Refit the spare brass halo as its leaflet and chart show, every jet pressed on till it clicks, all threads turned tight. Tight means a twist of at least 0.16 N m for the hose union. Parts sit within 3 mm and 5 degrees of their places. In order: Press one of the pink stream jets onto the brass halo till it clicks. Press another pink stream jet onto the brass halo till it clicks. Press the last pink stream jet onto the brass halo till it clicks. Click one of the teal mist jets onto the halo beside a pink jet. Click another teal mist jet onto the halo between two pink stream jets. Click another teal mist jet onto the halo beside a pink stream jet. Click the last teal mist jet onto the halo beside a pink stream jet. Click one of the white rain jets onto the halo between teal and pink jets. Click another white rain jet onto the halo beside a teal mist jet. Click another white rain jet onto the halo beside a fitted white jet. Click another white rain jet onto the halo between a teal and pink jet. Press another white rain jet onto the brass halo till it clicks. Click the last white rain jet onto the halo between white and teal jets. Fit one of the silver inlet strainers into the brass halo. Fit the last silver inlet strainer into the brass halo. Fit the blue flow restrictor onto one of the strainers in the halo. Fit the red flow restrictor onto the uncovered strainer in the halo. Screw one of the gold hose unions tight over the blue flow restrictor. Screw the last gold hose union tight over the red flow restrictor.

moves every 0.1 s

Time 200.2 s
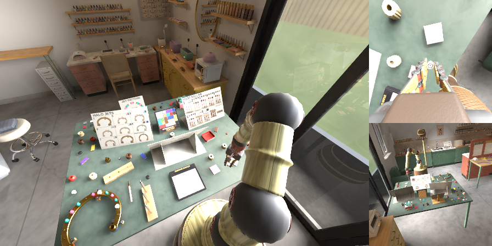C546 R575714355500600500577500436019e555555304

R500443499
R499442499
R497443500
R494443499
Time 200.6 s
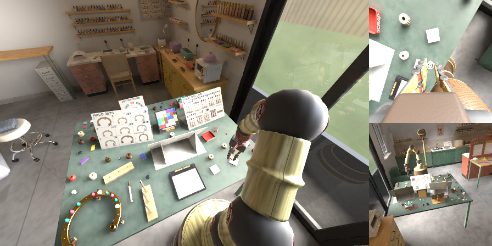C546 R574691356500600501577500436019e549544289

R486445499499498500500
R477449499499496500500
R466457498499494500500
R456466498500493501500
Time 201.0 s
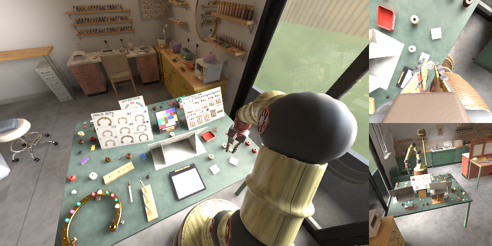C546 R566670356501600500580499440019e541537276

R449477497500492501500
R445487498500491501500
R443494497499491501500
R443498498500491501500
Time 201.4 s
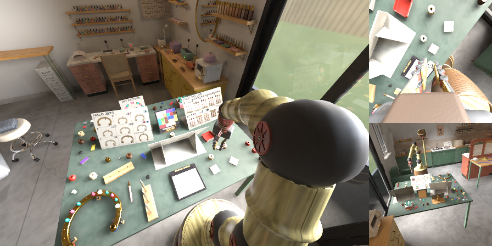C546 R544664355502600500587499450019e536535269

R443499498500491502500
R443499497500490502500
R444499496500490502500
R444499494500491502500
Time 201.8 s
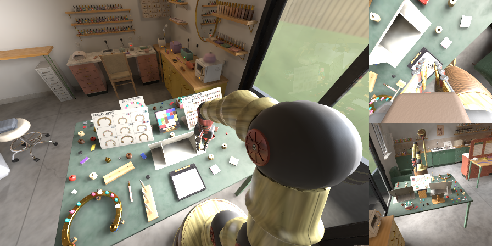C546 R520664354501600500593499462019e533535269

R444499491500491502500
R444499489500490501500
R445499486500490501500
R446499483499491501500
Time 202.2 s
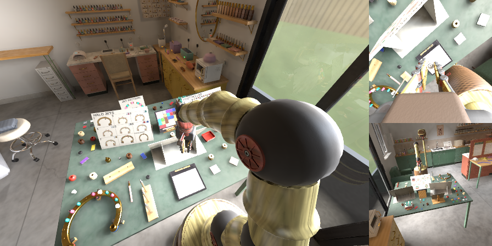C546 R497664350502600501597499475019e530536269

R447499481499491502500
R448499478499491502500
R449499476500491502500
R450499473500491501500
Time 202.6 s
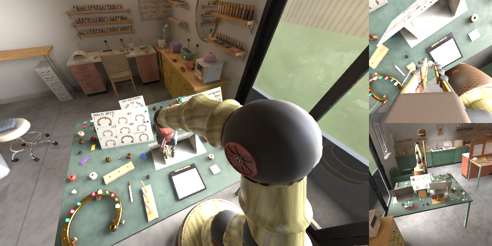C546 R475664342501600501599499488019e525536270

R452499470499491501500
R453499468499491501500
R455499467499491502500
R457499464499491502500
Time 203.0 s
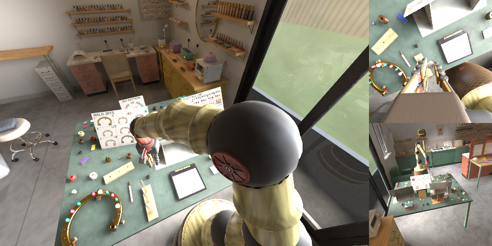C546 R456664329501600501600499501019e520536270

R458499462499491501500
R458499462499491501500
R458500462499492501500
R459500461499492501500
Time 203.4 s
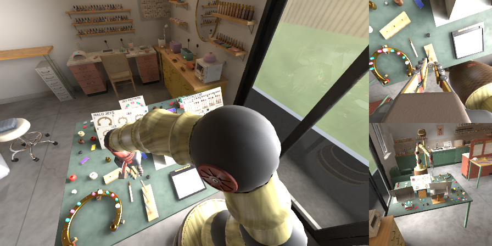C546 R438664314501600501599499513019e514537269

R459499461499492501500
R459499461499492501500
R460501461499492501500
R460506461499492501500
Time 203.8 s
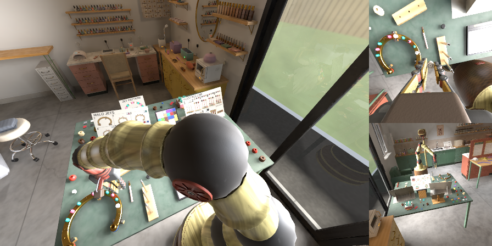C546 R421664298501600501597499524019e505539267

R462515465499492501500
R468529470499493501500
R477541477500495501500
R487550486500497501500
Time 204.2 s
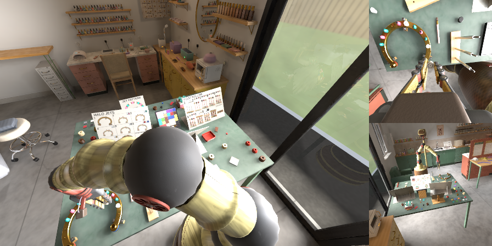C546 R407675286501600500594499533019e491545266

R495554493
R500555498
R502552499
R502545499
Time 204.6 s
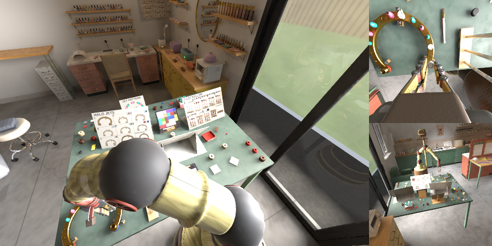C546 R406698284501600500594499534019e479554268

R501535499
R501524499
R501514500
R502507500
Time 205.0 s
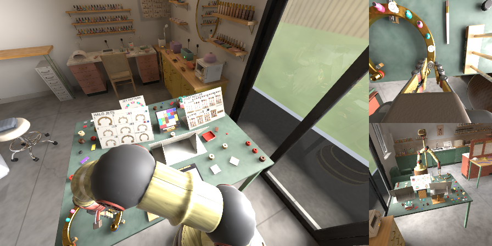C546 R406709284501600500594499534019e473560270

R502503500
hold
R501499499
hold
hold
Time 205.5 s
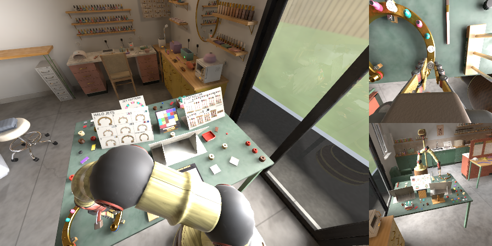C546 R406711284500600500594500534019e472561270

hold
R502498500
R503498500
R503498500
hold
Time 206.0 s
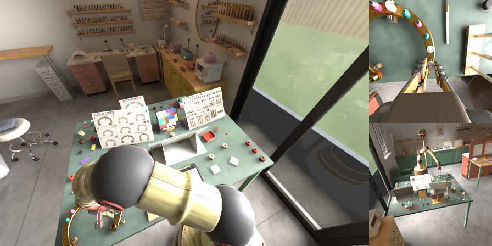C546 R406711284500600500594500534019e473561270

hold
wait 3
R501507500
R501515499
R502517499
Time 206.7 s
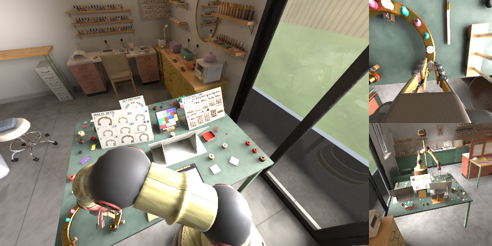C546 R406715284501600500594499534019e470563270

R501513499
R502509499
R502506499
hold
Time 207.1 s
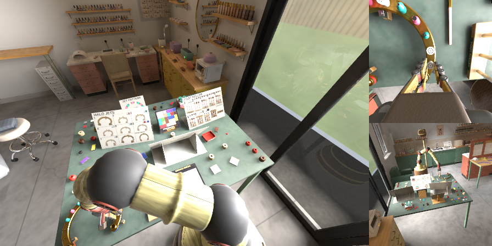C546 R406719284500600500594500534019e468565271

R502501499
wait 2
R502502500
R502503500
R502506500
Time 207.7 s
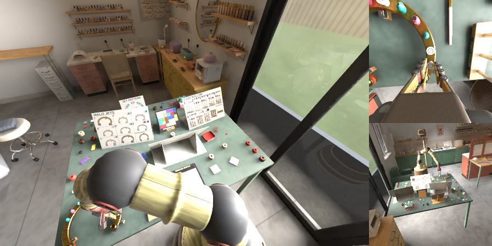C546 R406719285500600500594500534019e468566271

R502508499
R502510499
R502512499
R502511499
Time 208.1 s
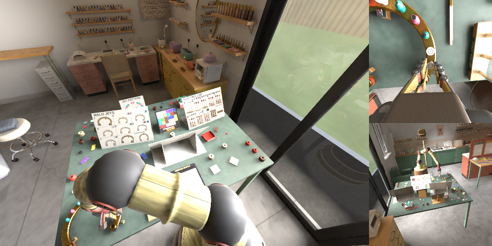C546 R405721285500600500594500534019e466567271

R502511499
hold
hold
R502507499
